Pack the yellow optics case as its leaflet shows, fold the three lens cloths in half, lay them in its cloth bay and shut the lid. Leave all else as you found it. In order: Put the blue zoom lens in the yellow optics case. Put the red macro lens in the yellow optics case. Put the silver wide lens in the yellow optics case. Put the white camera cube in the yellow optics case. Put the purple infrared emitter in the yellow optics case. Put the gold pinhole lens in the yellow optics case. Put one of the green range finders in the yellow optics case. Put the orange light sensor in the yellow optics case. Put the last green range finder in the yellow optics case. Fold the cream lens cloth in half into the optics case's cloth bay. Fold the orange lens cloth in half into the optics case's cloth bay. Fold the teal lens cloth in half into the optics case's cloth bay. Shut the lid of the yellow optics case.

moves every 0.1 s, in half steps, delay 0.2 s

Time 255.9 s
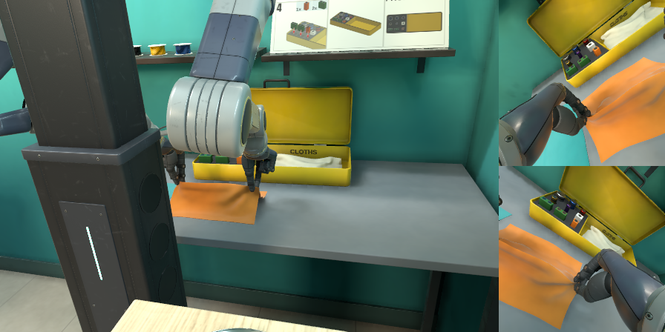C524 R497608459493600504524498597000t514534624i522546624m506548625r490543556l478541551e488535357 L447607472508600500476502403000t512460622i524454624m506449622r490457556l478458551e379541395

R503456505 L502456503
R506454506 L505456504
R507456505 L507458505
R514462504 L515462506
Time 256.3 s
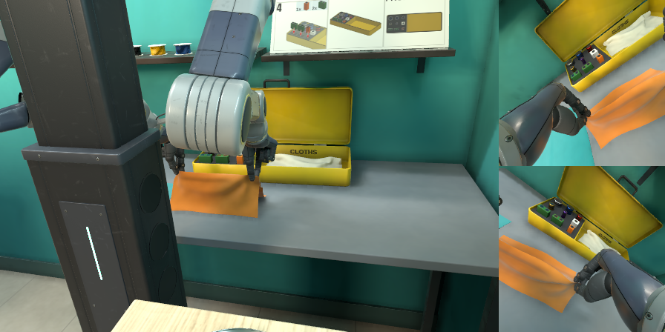C524 R498600460493600504524498597000t514534624i522546624m506548625r490543556l478541551e488534356 L448599472508600501476503403000t512460622i524454624m506449622r490457556l478458551e378541394

R521468504 L521466504502498499500
R528474505 L528474505
R535480506502500499500 L535480506
R541486507 L540486505
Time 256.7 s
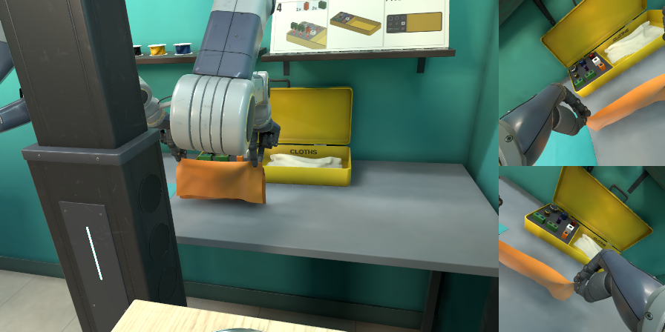C524 R501591461493600504524498597000t514534624i522546624m506548625r490543556l478541551e490534356 L451591473509600502476504403000t512460622i524454624m506448622r490457556l478458551e380543396

R544488505 L542488506
R545488507 L547488506502500499500
R545490507502500499500 L547490506
R547490506 L546490504
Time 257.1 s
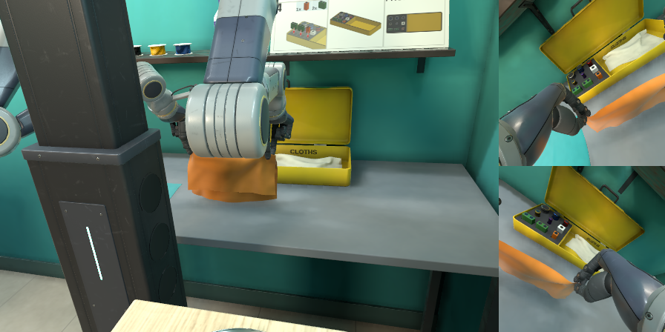C524 R510587462493600505524497597000t514534624i522546624m506548625r490543556l478541551e494537357 L460587474509600502476504403000t512460622i524454624m506448622r490457556l478458551e385549403

R546490504 L546490504
R546490504 L546490504
R544490505502498499500 L544490505502500499500
R545490507 L544488505
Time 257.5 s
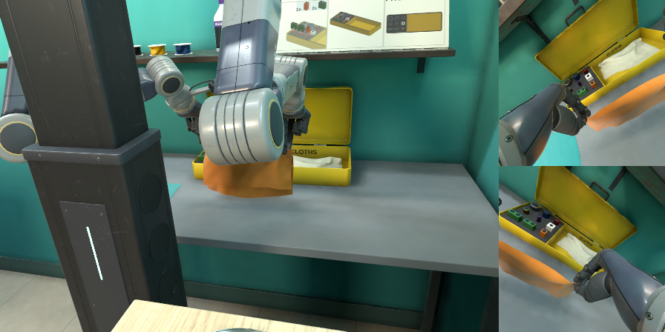C524 R520585463494600506524496597000t514534624i522546624m506548625r490543556l478541551e498540360 L470585475509600503476505403000t512459622i524454624m506448622r490457556l478458551e391556414

R545490507 L544490505
R543490508 L543492508
R544492510502500499500 L543492511502500499500
R543492515 L542492513
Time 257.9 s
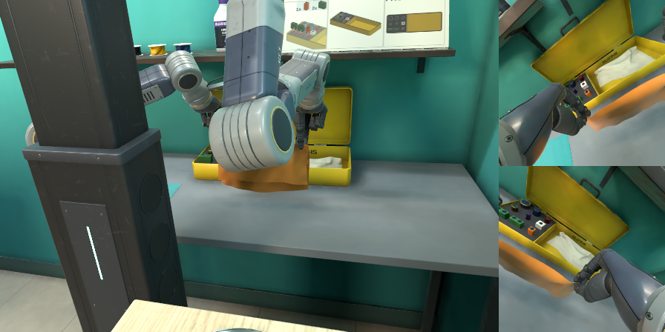C524 R530583465494600507523495597000t514534624i522546624m506548625r490543556l478541551e501545365 L480583477509600504477506403000t512459622i524454624m506448622r490457556l478458551e397560433

R541494516502500499500 L541492516
R540494519 L540492519502500499500
R540494521502500499500 L540494521
R537496525 L536494523502498499500
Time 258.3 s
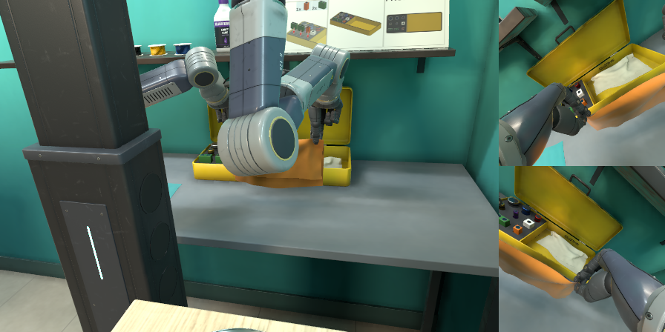C524 R540582468494600508523494597000t514534624i522546624m506548625r490543556l478541551e502550373 L490581480509599505477507403000t512459622i524454624m506448623r490457556l478458551e405559453

R535496526502500499500 L533494527
R530496529503500498500 L528496530502500499500
R525498532 L525498532
R520498535 L518500536502500499500
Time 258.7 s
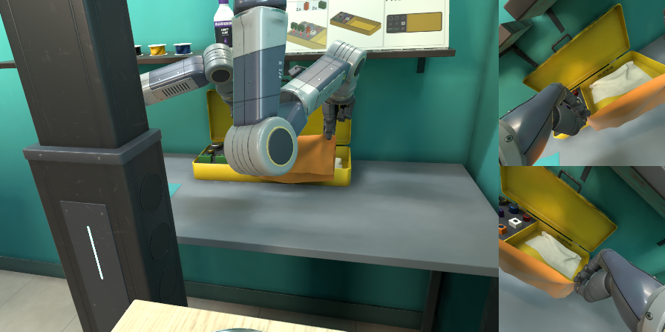C524 R549581474494599509523493597000t514534624i522546624m506548625r490543556l478541551e503557387 L499580486509599506478508403000t512459622i524454624m506448623r490457556l478458551e413556464

R514498541 L514500541
R511500544 L510500543502500499500
R508500543502500499500 L508500543
R507500537 L508498539
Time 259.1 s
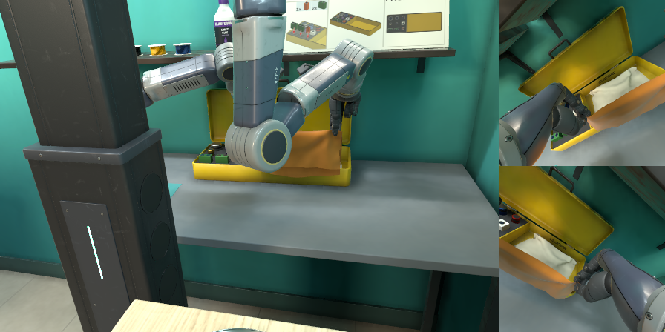C524 R554581482494599510523492597000t514534624i522546624m506548625r490543556l478541551e501560402 L504580494509599507478509403000t512459622i524454624m506448623r490457556l478458551e417553468

R506500531501500497500 L506498531
R503498521 L503500521
R502498512 L501500513
R500498504 L500498504502500499500
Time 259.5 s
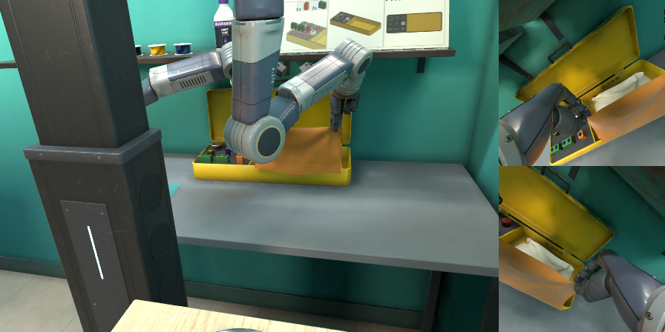C524 R556581491495599511522491597000t514534624i522546624m506548625r490543556l478541551e500561415 L506580503509599508478510403000t512459622i524454624m506448623r490457556l478458551e418552471

R498498501
hold
hold
hold
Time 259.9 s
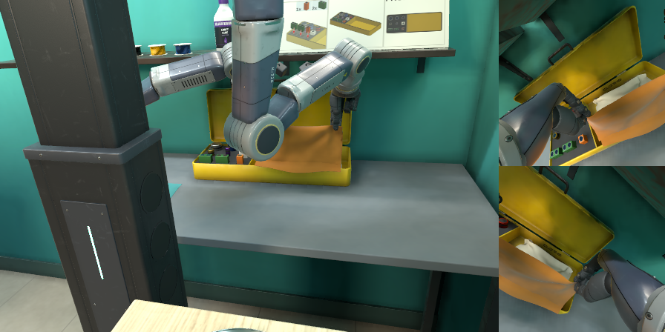C524 R557581493495599511522491597000t514534624i522546624m506548625r490543556l478541551e500560417 L506581505510599508478510403000t512459622i524454624m506448623r490457556l478458551e418551472

L497500499
R496496497
hold
hold
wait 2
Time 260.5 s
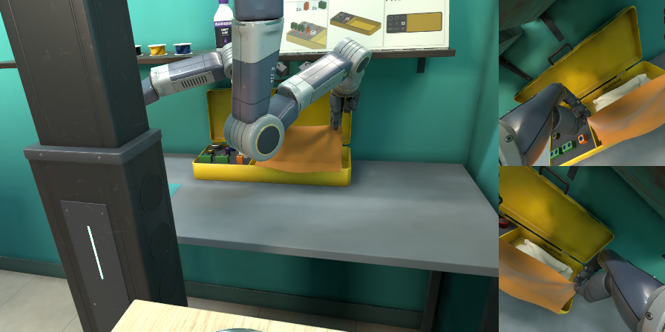C524 R557581493495599511522491597000t514534624i522546624m506548625r490543556l478541551e500560417 L506581505510599508478510403000t511459622i524454624m506448623r490457556l478458551e418551472

R497496499502500499500 L499496498
R497494499 L497494499503500501500
R498492501504500500500 L498492501506500499500
R499490503508500498500 L498490501508500498500
R498488501510500497500 L498488501508500498500
R498484501511500499500 L499488503509500500500
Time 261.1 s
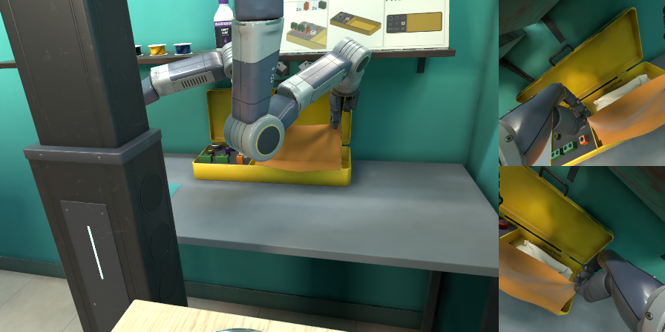C524 R556580493495599512522489597000t514534624i522546624m506548625r490543556l478541551e500560417 L506580505510599510478512403000t511459622i524454624m506448623r490457556l478458551e418551472

R499484503511500499500 L499486503511500499500
R500486504510500497500 L499486503510500497500
R497486504510500497500 L499488503508500498500
R497488502508500498500 L498490501508500498500
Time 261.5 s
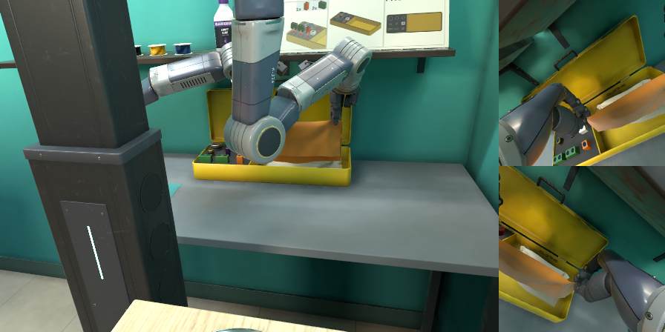C524 R557577494497598520522481596000t514534624i522546624m506548625r490543556l478541551e500561413 L507577506511598517478519404000t511459622i524454624m506448623r490457556l478458551e418551472

R498492501506500499500 L497492499506500499500
R498496501504500500500 L498496501504500500500
L498496501
R499498498 L497498499
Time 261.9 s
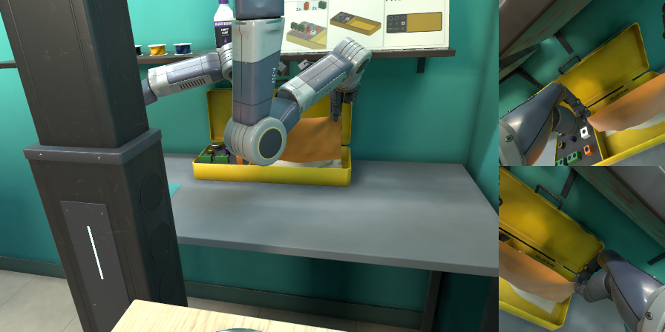C524 R557575496499597526522475594000t514534624i522546624m506548625r490543556l478541551e501561411 L507575507512597523478525406000t511459622i524454624m506448623r490457556l478458551e418552471

hold
hold
hold
hold
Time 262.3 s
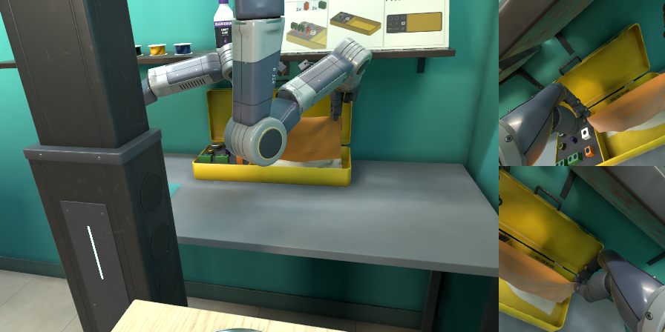C524 R557575496499596527522474594000t514534624i522546624m506548625r490543556l478541551e501561410 L507575507512596524478526406000t511459622i524454624m506448623r490457556l478458551e418552471

L496498497
hold
L496498497
hold
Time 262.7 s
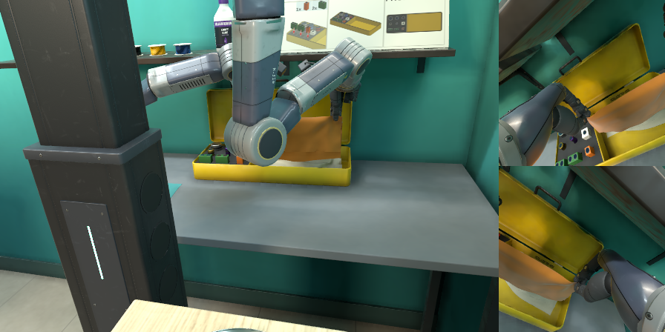C524 R557575496499596527522474594000t514534624i522547624m506548625r490543556l478541551e501561411 L507575507512596524478526406000t511459622i524454624m506448623r490457556l478458551e418552471

hold
hold
hold
hold
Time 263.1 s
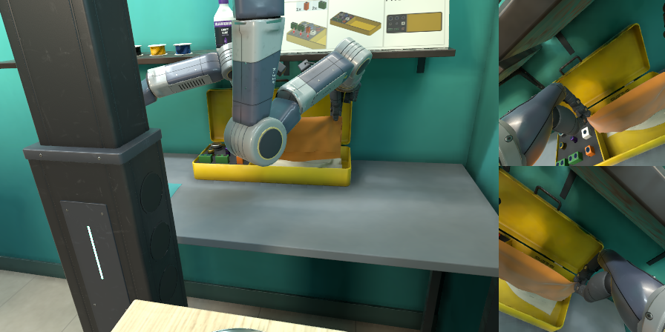C524 R557575496499596527522474594000t514534624i522547624m506548625r490543556l478541551e501561411 L506575507512596524478526406000t511459622i524454624m506448623r490457556l478458551e417552471

R496502497 L499502498
R497506495 L498506497
R497510495499500498500i499493497 L497512495498500501500e497500504
R496514493497500499500 L496516493e497500502
R495520491t503519494m500492496 L496520493497500499500
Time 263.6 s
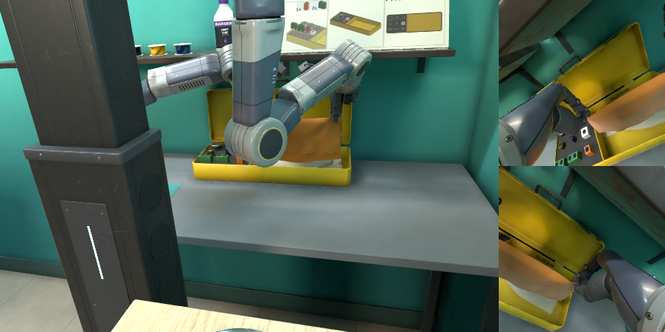C524 R557576495499596526522475594000t514534624i522547624m506548625r490543556l478541551e501561409 L507576507512596523478526406000t511459622i524454624m506448623r490457556l478458551e417552471

R496524489497500499500 L497524490496500500500
R496524489497500499500t503519494m499491496 L496524489496500500500
R496524489497500499500 L497524486
R494522485497500502500 L496524484498500501500
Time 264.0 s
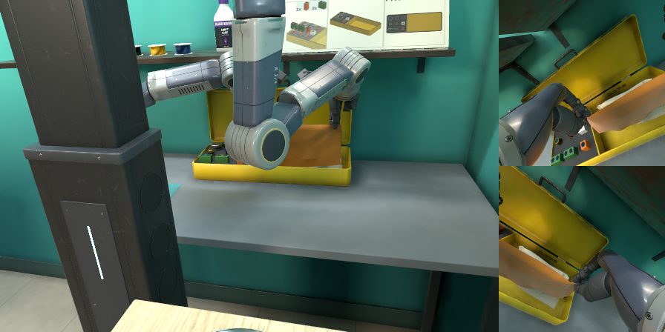C524 R556581493499597524522477595000t514535624i524545624m508547625r490543556l478541551e501560405 L506581505512597521478523405000t511459622i524454624m506448623r490457556l478458551e416553470

R494520481t503520493e511496466 L495522482497500502500
R494520481497500499500e512494464 L495520482
R496520484497500499500 L495520482497500499500
R497520490 L495522491
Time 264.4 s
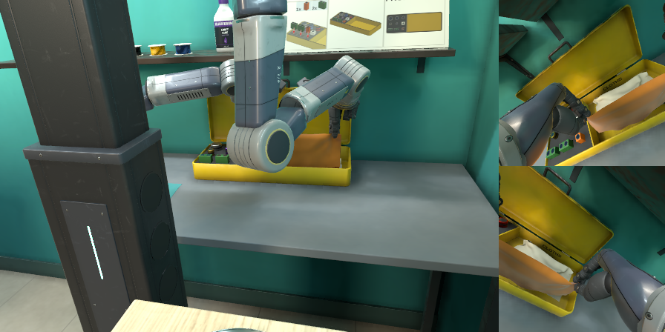C524 R556586490498598522522479595000t514534625i524545624m508547625r490543556l478541551e503560399 L506586502511598519478521405000t511459622i524454624m506448623r490457556l478458551e416554468

R496524497498500501500 L497524499498500501500
R498524505 L499524503
R500524509497500499500 L499524507497500499500
R502522512 L500522512
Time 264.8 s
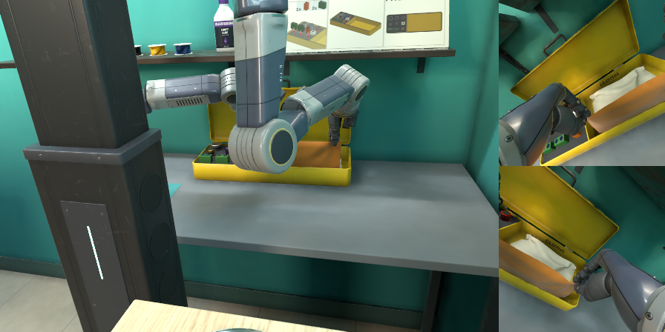C524 R555592489498598520522481596000t514534625i524545624m508547625r490543556l478541551e504559395 L505592500510598517478519404000t511459622i524454624m506448623r490457556l478458551e415555466

R502518515 L503518517
R503516517500500500500 L504516519500500500500
R502516520 L504516519
R503516521 L503516521
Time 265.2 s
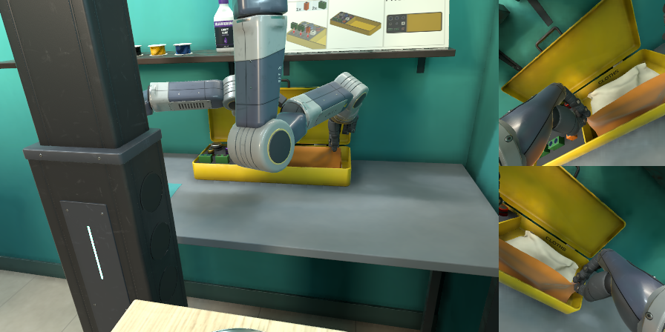C524 R556597492498598519522482596000t514534625i524545624m508547625r490543556l478541551e503560399 L506597504511598516478518404000t511459622i524454624m506448623r490457556l478458551e415554467

R505516520 L503516521
R505516520 L502516520
R503514521 L502516520
R503514521 L505516520
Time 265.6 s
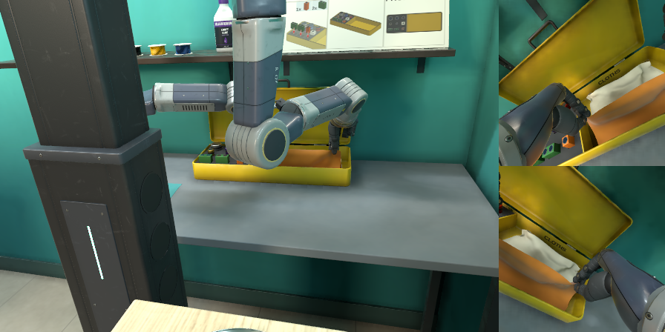C524 R557601497498598519522482596000t514534625i524545624m508547625r490543556l478541551e502561406 L507601508510598516478518404000t511459622i524454624m506448623r490457556l478458551e416553468

R504516519 L505516520
R504516519 L503516521
R502516520 L502516520
R503516521 L502516520e509490516
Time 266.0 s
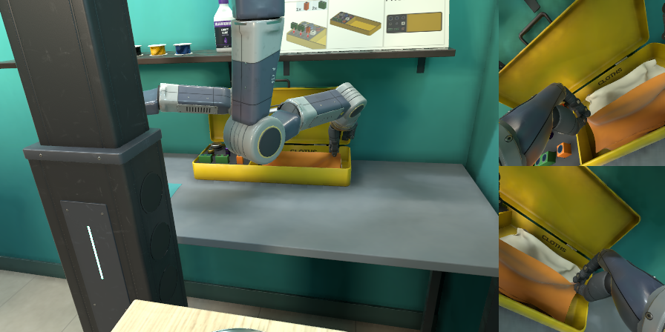C524 R558605502498598519522482596000t514534625i524545624m508547625r490543556l478541551e500561413 L508605513510598516478518404000t511459622i524454624m506448623r490457556l478458551e418552470

R505516520 L505516520
R505514520 L503516521
R504514519 L502516520
R502516520 L504516519
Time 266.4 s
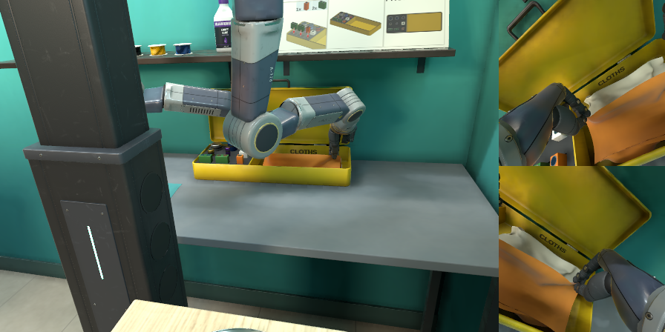C524 R560609507498598519522482596000t514534625i524545624m508547625r490543556l478541551e499560420 L509609518511598516478518404000t511459622i524454624m506448623r490457556l478458551e420550473

R503516521 L505514520
R503516521 L503514521
R504514519 L502516520
R503512517 L503514517
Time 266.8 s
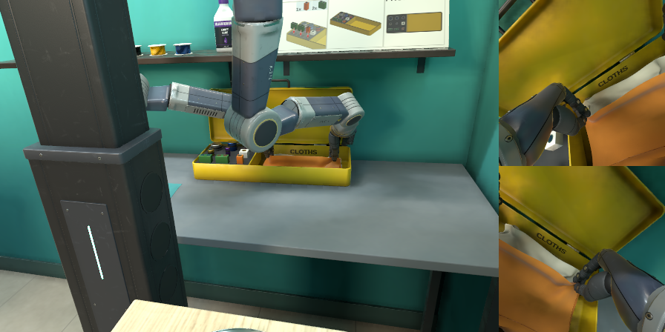C524 R561613512498598519522482596000t514534625i524545624m508547625r490543556l478541551e500559427 L511612523511598516478518404000t511459622i524454624m506448623r490457556l478458551e423549474

R502510515 L501510513
R500506509 L500506509
R500504504 L499504507
hold
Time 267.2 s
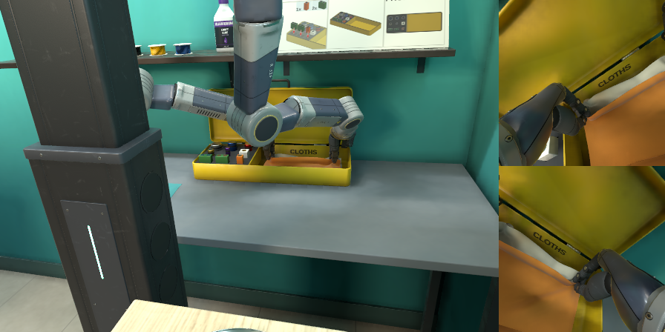C524 R562616515498598519522482596000t514534625i524545624m508547625r490543556l478541551e500558432 L511616527510598516478518404000t511459622i524454624m506448623r490457556l478458551e426547476

hold
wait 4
R498500501 L498500501
R499502503502500499500 L499502503503500501500
R500504504 L500504504
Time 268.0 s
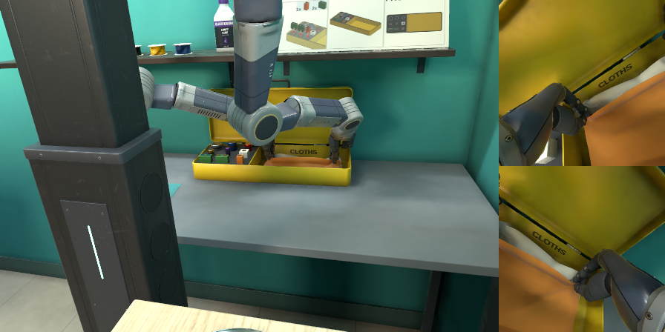C524 R562616516498598519522482596000t514534625i524545624m508547625r490543556l478541551e501557433 L512616528511598516478518404000t511459622i524454624m506448623r490457556l478458551e426547476

R498504505503500501500 L499504503502500499500t505491497
Rt502515495i498499499m498497497r500499502l500499501 L498502501502500499500t505495498i499502499m500499500r500501502l500501501
Rt501505498i500508501m499506499r500498507l501498505 Lt504503501i501492502m500494502r500501503l500501503
Rt501499500i500513501m499513500r500498506 Lt504508502i500486501m500491502r500502508l501503506
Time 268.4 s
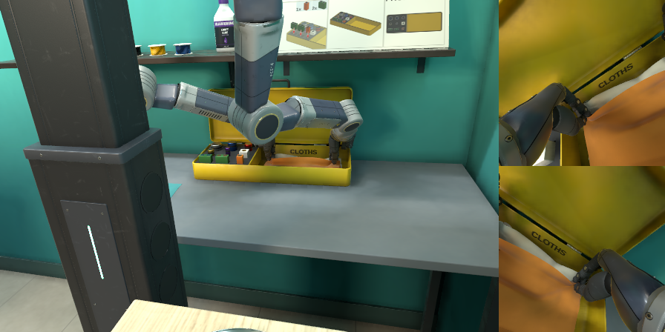C524 R562617517498598521522480595000t514534625i524545624m508547625r490543556l478541551e501557434 L512617529511598517478519404000t511459622i524454624m506448623r490457556l478458551e428546476

Rt501496500i501514501m499513500l500499503 Lt504509503i500484501r500501505l501502507
Ri500511500r500500502l500500502 Li500488499
Ri500505500m500503500r500500502 Lt500502501i500495500r500500502l500500502
Ri500501500r500500502l500500502 Ll500500501
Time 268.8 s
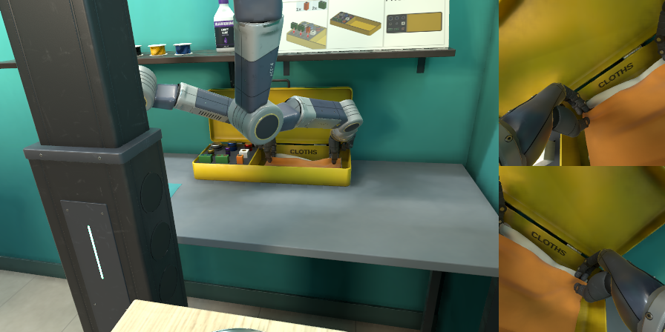C524 R562617517498598521522480595012t515533624i524559625m506560625r490540562l478539556e501557434 L512617529510598518478520404012t515467624i524441625m506439625r490459563l479461558e428546476

R499498498r500500502 Li500501500r500500502
Ri500499500r500500502l500500502 Lr500500502
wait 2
R497494499 L497494499
R497490499 L497490499
R498486497 L498484497
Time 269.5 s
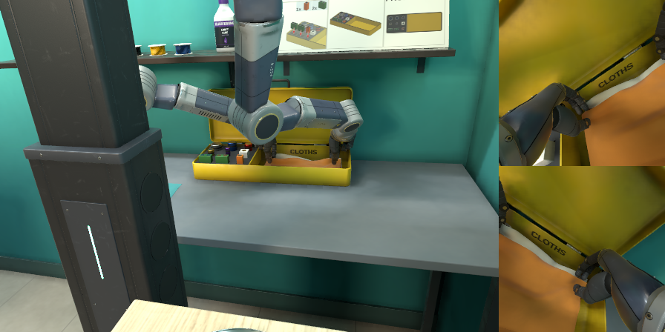C524 R562617517498598521522480595015t515532624i524561625m506562625r490540566l478539559e501557434 L512617529510598518478520405014t515468625i524439625m506439625r490459566l479461560e428546476

R497480495i500501500e493498504 L498478497i500499500m500499500
R495474496497500499500e493498504 L498474497497500499500
R495470496t500499500m500501500 L497472495t500501499
R495470491498500501500i500501500 L496472493498500501500
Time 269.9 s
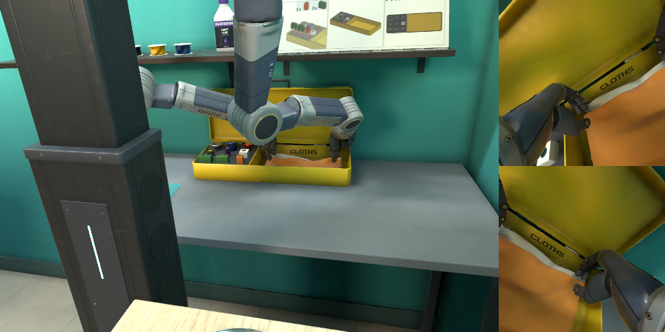C524 R562615517498598521522480595015t515532624i524561625m506562625r490541566l478539559e500557434 L512614528510598518478520405014t515468625i524438625m506439625r490459566l479461560e426547476

R498472488497500502500t500498500i500502500m500502500 L496472489498500501500t500503500i500498500m500498501
R496476484496500500500 L496474484496500500500
R494478481496500500500t500497500i500503500m500503500 L494478481496500500500t500503500i500497500m500497500
R493478479496500500500 L493478479496500500500t500502500
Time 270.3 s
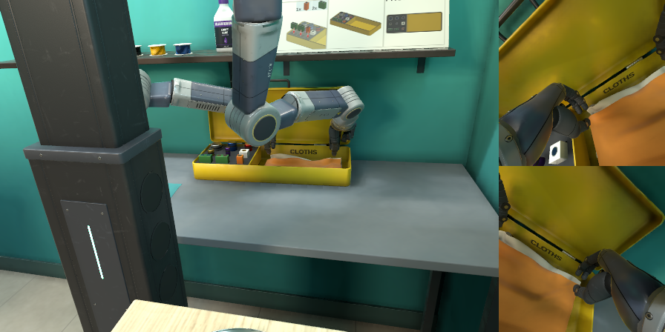C524 R562608515498598518522483596018t515531624i524563625m506563625r490541566l478539559e500557432 L511608527510598516478518404017t515469624i524437625m506437625r490459566l479461560e424547476

R493478479497500502500t500497500i500502500m500503500 L494480478497500502500t500502500i500498500m500497500
R494482481497500502500 L494482481497500502500
R495486482i500501500 L495486482t500502500i500499500
R496488489498500501500 L496488489497500499500i500499500
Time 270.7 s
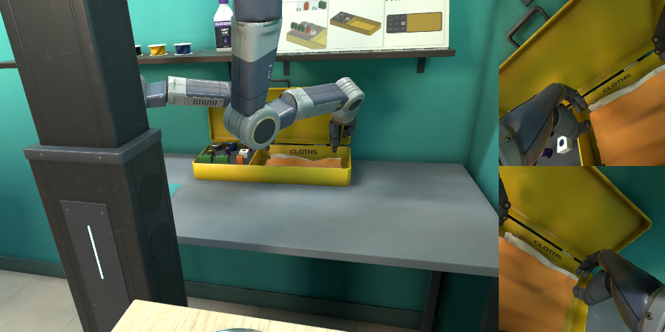C524 R560604511497599515523486596024t515528624i524566625m506566625r490541566l478539559e499558429 L510604523510599513478514404023t515472624i524434625m506434625r490459566l479461560e421549475

R498492492498500501500 L496492493
R497496495 L498496497498500501500
hold
L499498498
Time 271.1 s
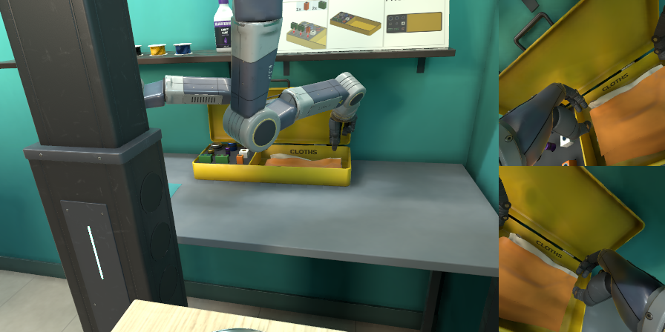C524 R560601508496599514523487597026t515527624i524567625m506567625r490541566l478539559e499559427 L510601520510599511478513403026t515474624i524433625m506433625r490459566l479461560e420549474

hold
Rt500499500i500501500 L496498497i500499500m500499500
R494496490 L491498489
R487496477497500499500t500498500i500502500m500502500 L487496477t500502500i500498500m500498500
R480494461 L479494462498500501500e480512488
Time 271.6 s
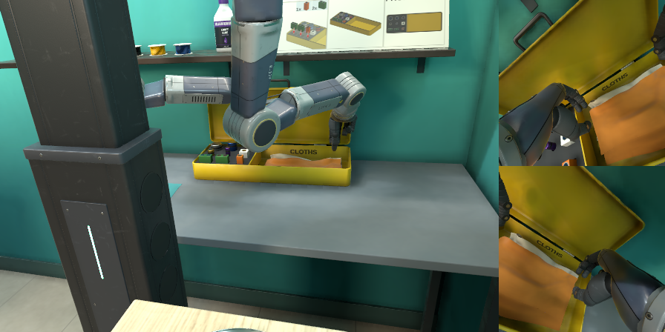C524 R560601508496599513523488597026t515526624i524567625m506567625r490541566l478539559e499559427 L510601520509599510477512403026t515474624i524433625m506433625r490459566l479461560e420549475

R473492444497498499500t500496500i500503500m500504500 L471494445t500504500i500497500m500497500e470518480
R465490430496498500500i500503500 L462492432497502502500e463524463
R461490421t500496500i500504500m500504500 L457490423t500504500i500496500m500496500e459526452
R457490419497498502500 L453492421496502500500e458524446
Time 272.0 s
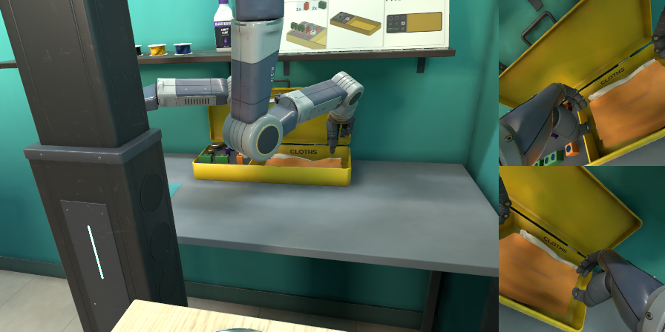C524 R556601500497599511522490597031t515524624i524569625m506570625r490541566l478539559e500561414 L505600512509599509477511403031t515476624i524430625m506430625r490459566l479461560e416552471

R453492423495498503500t500497500i500503500m500503500 L449494425494502501500t500503500i500497500m500497500e457524435
R441498439496498500500 L439500440495502503500
R429504455496498500500 L429504455497504504500
R419506470496498500500 L423504470498504501500
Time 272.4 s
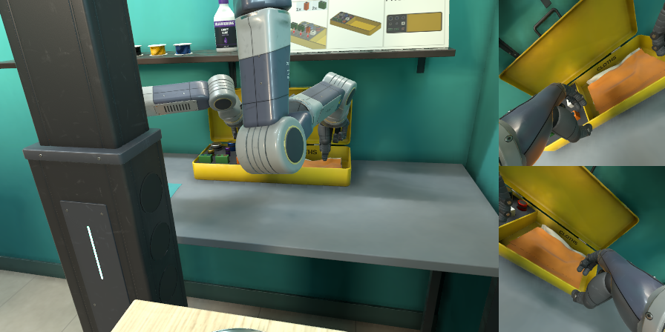C524 R547598482496600508521493597039t514520624i524574625m506574625r490541566l478539559e508556385 L495599495508600506476507403039t514480624i524426625m506426625r490459566l479461560e406558458

R412506478497496499500t501499500i500501500 L419506479498504501500t501501500i500499500m500499500e478486326
R411508481 L411510481499504503500e484468349
R410510482497498499500m500501500 L407512481500504504500e482458373
R408510483497496499500 L406512484499502503500t500501500
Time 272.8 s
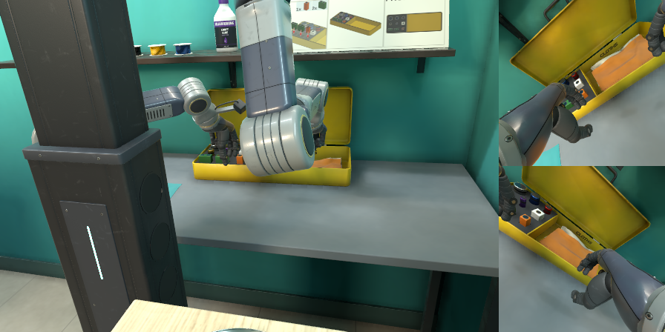C524 R529600475497600505519495598041t515519624i524575625m506575625r490541566l478539559e509549371 L479600487507600503473505404041t515481624i524425625m506425625r490459566l479461560e397559425

R406510484t500499500i500501500 L406512484499502503500i500499500m500499500
R406512484497498499500 L406512484499504503500t500501500
R408510483497496499500t500499500m500501500 L408510483497504504500t500501500
R408510483497496499500 L409510485497504504500
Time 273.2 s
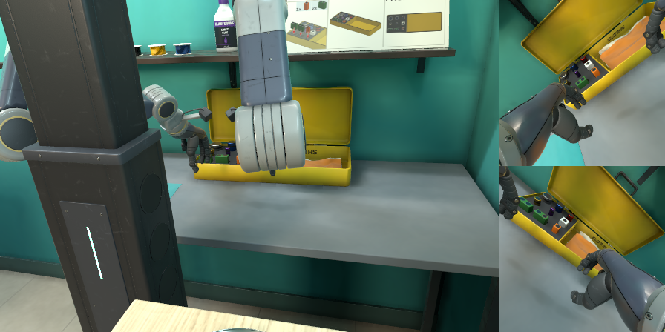C524 R509602471497600504517496598043t515518624i524576625m506576625r490541566l478539559e506545365 L458602484505600502470504405043t515482624i524424625m506424625r490459566l479461560e393550401

R408510483497498499500t500499500i500501500 L411512484499504503500t500501500i500499500m500499500
R408510483497498499500 L411512484499504503500
R407512486497496499500 L408510487
R408512494 L408510494499502503500
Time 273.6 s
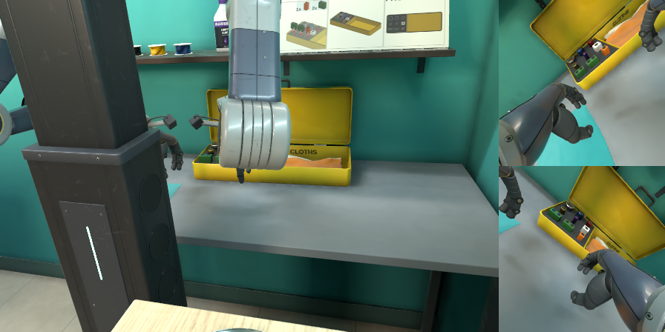C524 R489604467498600502516498599044t515517624i524577625m507577625r490541566l478539559e500544364 L438605480503600501467502406044t515483624i524423625m506423626r490459566l479461560e383540391

R411510504 L410510502
R410508511 L410512511
R409510517 L410510516
R410510519 L411510518
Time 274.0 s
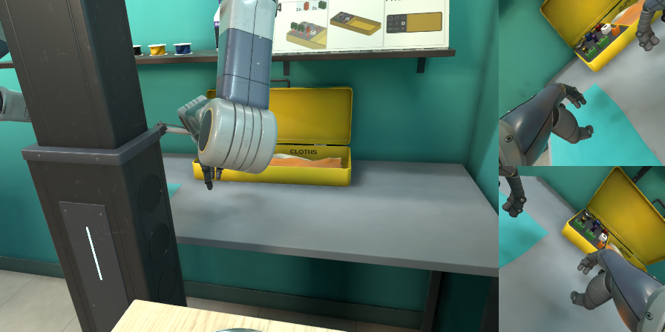C524 R468607466499600501514499599045t515517624i524577625m507577625r490541566l478539559e494545367 L417607479502600501465501406045t515483624i524423625m506423626r490459566l479461560e369532390

R410510519 L410510519
R411510518 L411512518
R415512516 L416512517
R432518513 L434516514
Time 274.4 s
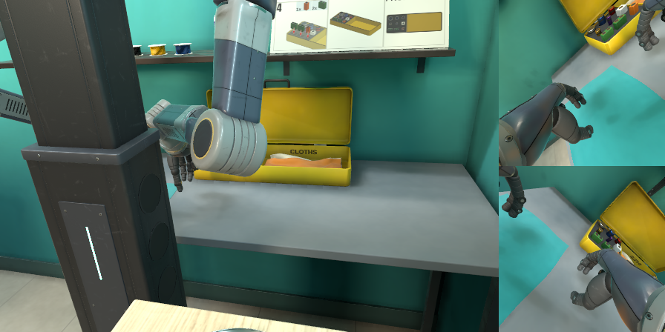C524 R448609470499600501514499599045t515517624i524577625m507577625r490541566l478539559e490552379 L397609483502600500465501406045t515483624i524423625m506423626r490459566l479461560e352522398

R449522510 L455522509
R466518505e477498515 L472520504
R482514501e494504515 L487516501
R493508499e502504508 L496508500
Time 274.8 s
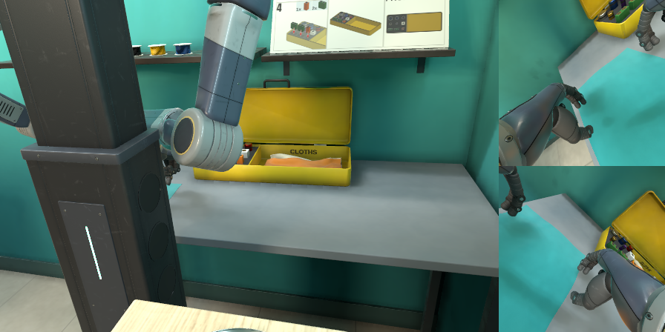C524 R433613473500600500514500599045t515517624i524577625m507577625r490541566l478539559e481553387 L381613486502600500465501406045t515483624i524423625m506423626r490459566l479461560e341514408

hold
L501500497
hold
hold
